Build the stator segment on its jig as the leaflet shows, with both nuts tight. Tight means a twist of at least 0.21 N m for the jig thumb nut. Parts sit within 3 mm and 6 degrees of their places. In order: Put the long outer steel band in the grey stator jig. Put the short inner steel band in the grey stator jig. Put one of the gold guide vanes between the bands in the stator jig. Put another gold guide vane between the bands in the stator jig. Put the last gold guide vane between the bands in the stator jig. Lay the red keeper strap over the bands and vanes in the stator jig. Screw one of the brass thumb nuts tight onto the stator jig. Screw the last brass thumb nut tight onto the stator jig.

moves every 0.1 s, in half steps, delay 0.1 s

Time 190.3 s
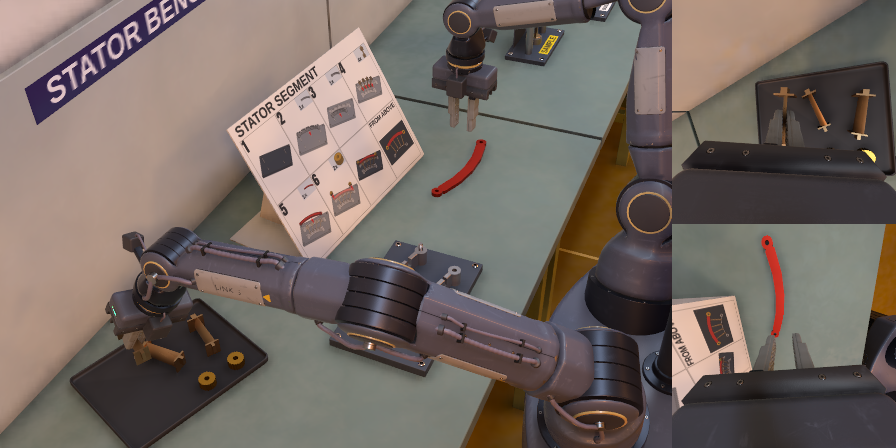C539 R548725595500600500586500449024e616645561 L413735475452587516576532556004e511669428

L605494530502484499500
L604496529500484497500
L604498529499484498500
L607500529499484498500
L604500529500484500500
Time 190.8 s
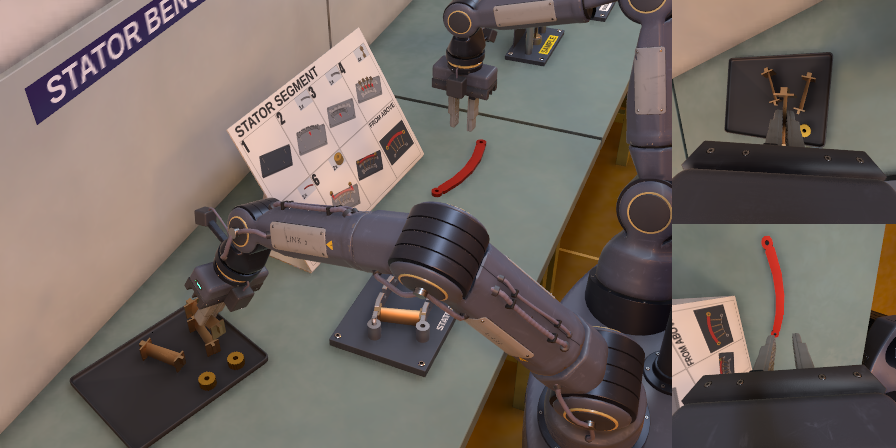C539 R548725595500600500586500449024e616645561 L438734483451587509568531566004e523656429

L601498528500484500500
L603498527500484497500
L606498528500484497500
L604500529500486500500
L604500529500486500500
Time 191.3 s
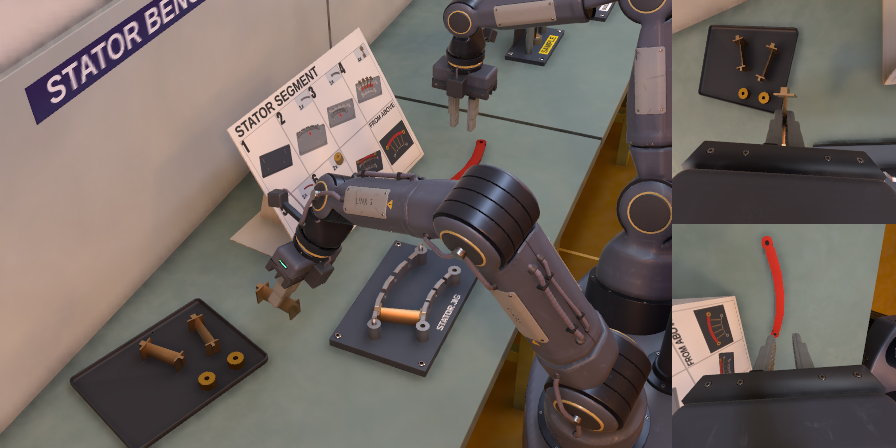C539 R548725595500600500586500449024e616645561 L469734492450587501556531577004e538647433

L606498528500484500500
L603498527500484500500e516492518
L604500529499484498500
L604502529500484497500
L599508528502484499500
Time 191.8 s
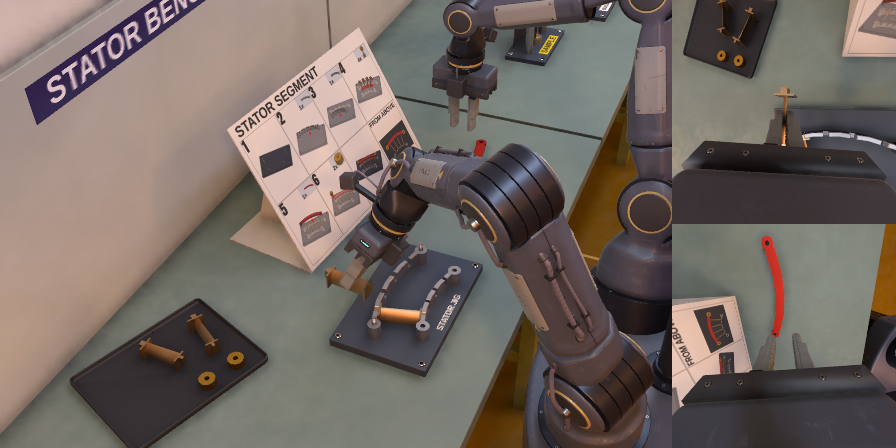C539 R548725595500600500586500449024e615645561 L497734500450587494545532584004e543644439

L589516525500486500500
L563532516499488498500
L541542510500490500500
L520538503
L506526498
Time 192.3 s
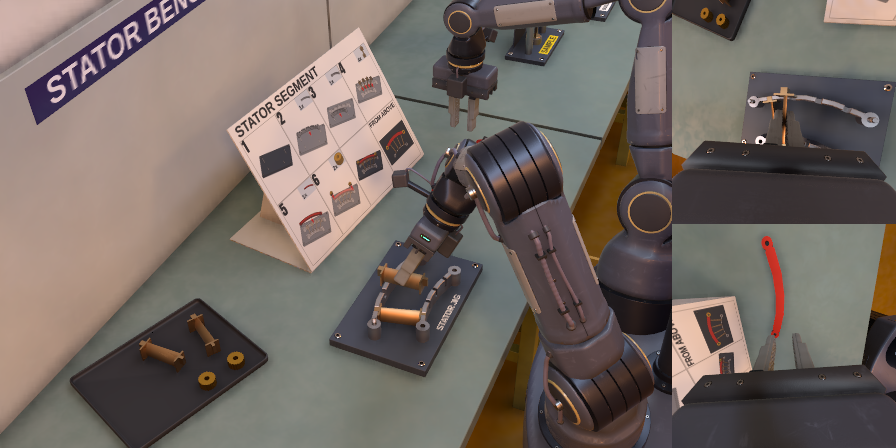C539 R548725595500600500586500449024e615645561 L515742505451586488535532588004e544645450

L500514497
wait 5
L500498497
hold
hold
L498500497
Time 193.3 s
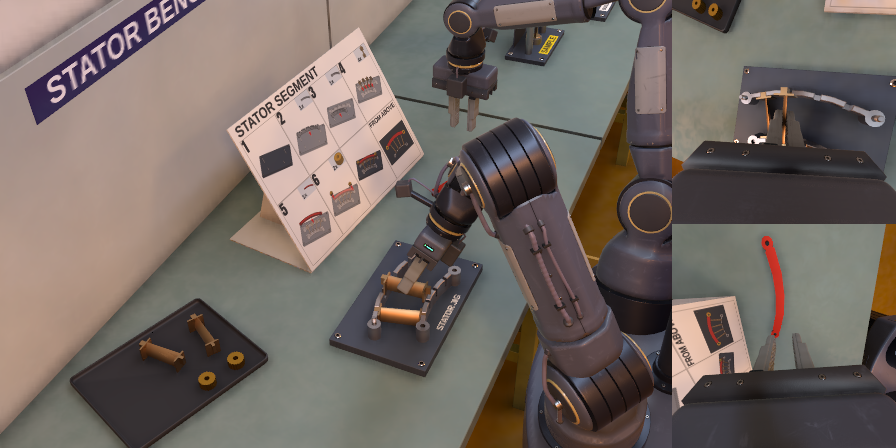C539 R548725595500600500586500449024e615645561 L515745505451587488535531588004e543645451

hold
hold
L500502497
L500504497
L500508497
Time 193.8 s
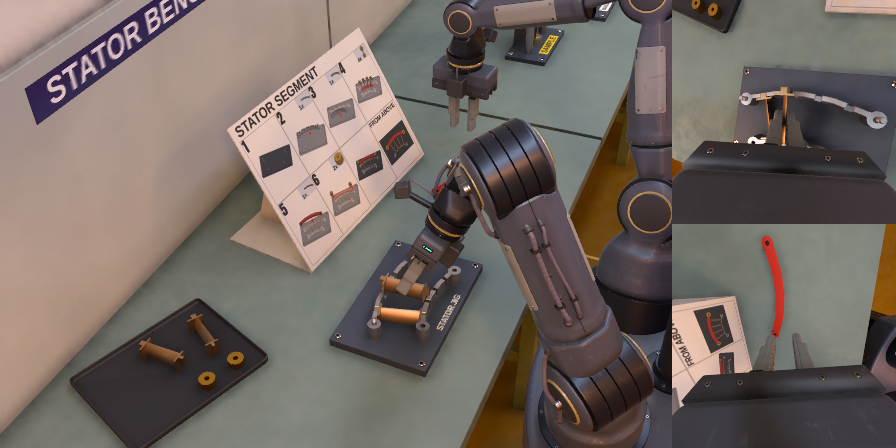C539 R548725595500600500586500449024e615645561 L514746505451587489535531588004e543645451

L500510497
L502510499
L502510499
L502510499502500499500
L500510497
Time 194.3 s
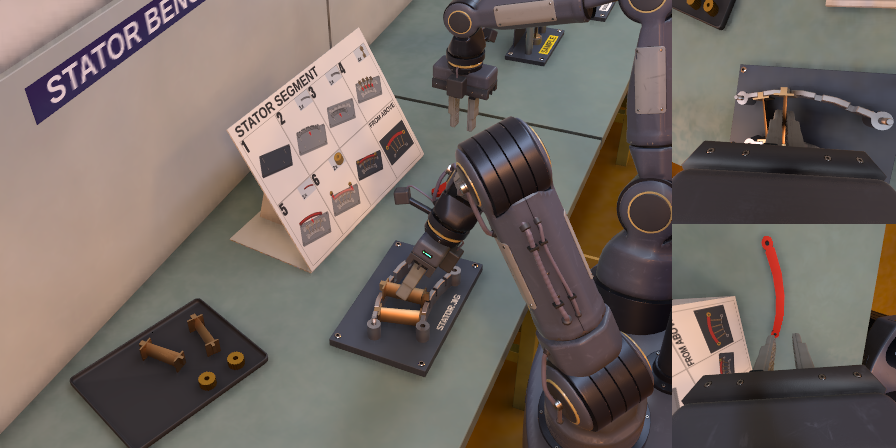C539 R548725595500600500586500449024e615645561 L514749505452587489535531588004e542646453

L500510497
L500510497
L500510497
L502510496
L502510496
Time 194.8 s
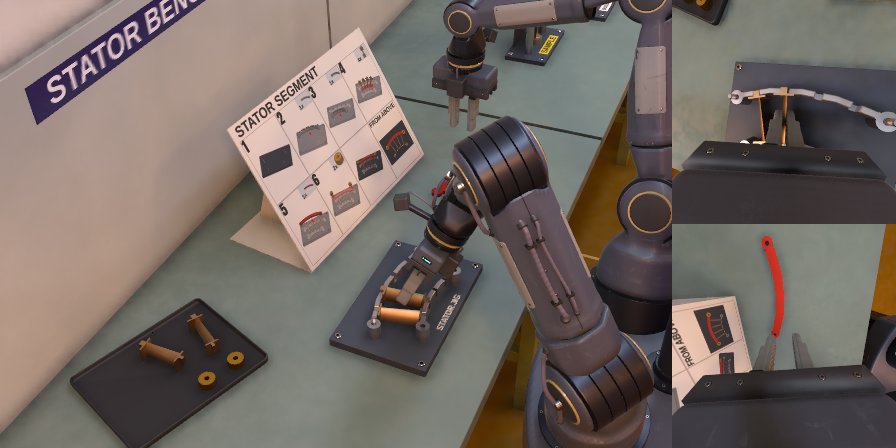C539 R548725595500600500586500449024e615645561 L514752505452587489535531589004e541647455

L500506497
hold
L500500497
hold
hold
L500500497500500500519
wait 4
